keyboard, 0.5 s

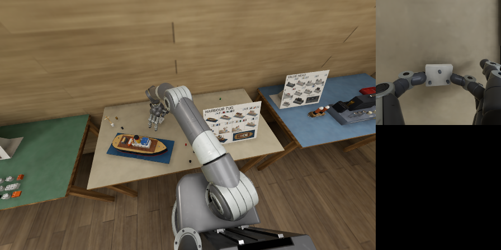R -231 879 671, -1 100 -2, -50 -2 -86, 47, tips 0 -36 159, 30 96 176, 0 34 162, -30 96 176. Base. Camera 926, 0 82 57, 100 0 0

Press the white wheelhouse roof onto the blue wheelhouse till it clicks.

> f27 x15 ring 0 -1 1
